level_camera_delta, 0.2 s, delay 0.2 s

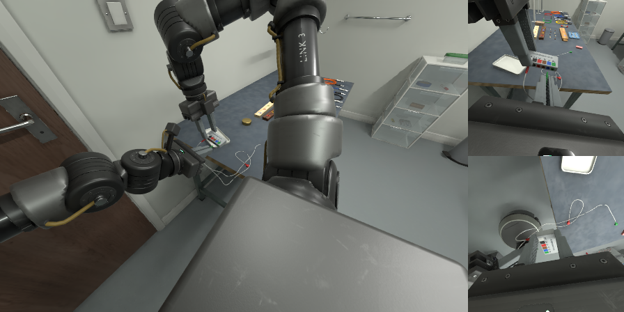R -85 307 442, 18 98 -4, 63 -9 77, 34. L -86 332 374, 53 39 76, 77 15 -62, 3. Camera 499, 0 69 72, 100 0 0

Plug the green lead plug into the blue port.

R500500500500500500466 L505499506500500500497
